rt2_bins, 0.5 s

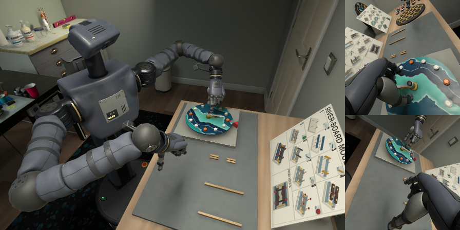R 485 -9 183, 0 0 -100, -10 100 0, 71, tips 15 -12 123, 16 105 124, 6 44 74, -10 40 66, -21 39 59. L 378 383 127, -4 -10 -99, -71 70 -4, 33, tips 17 -15 125, 14 -81 127, 6 -44 67, -10 -41 61, -21 -40 56. Base. Camera 816 -304 742, -56 53 -64, 72 69 -5

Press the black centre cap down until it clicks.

0 128 128 128 128 128 128 67 128 128 128 128 128 128 128 128 128 128 128 128 128 128 128 91 201 139 128 128 128 66 128 134 126 129 124 127 128 128 131 128 128 129 128 128 129 128 128 128
